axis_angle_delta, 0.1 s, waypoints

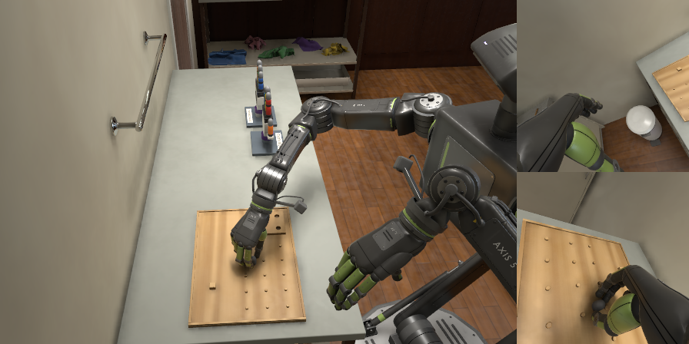R 554 -148 27, 1 -1 -100, 80 60 0, 21, tips 15 29 124, 24 66 125, 6 64 126, -10 41 66, -21 39 60. L 456 224 335, 0 0 -100, -100 0 0, 96, tips 15 12 123, 21 -106 124, 4 -106 125, -13 -107 122, -28 -104 102. Base. Camera 758 646 949, -21 -76 -61, -96 28 -1

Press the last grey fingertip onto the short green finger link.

right position: 0.0 0.0 0.0; gripper: 1.0; thumb: 0.0 0.5 0.0; index: 0.0 -0.5 0.0; middle: 0.0 -0.8 0.0; ring: 0.0 0.0 0.0; little: 0.0 0.0 -0.1
left position: 0.0 0.0 0.0
base: 0.0 0.0 0.0
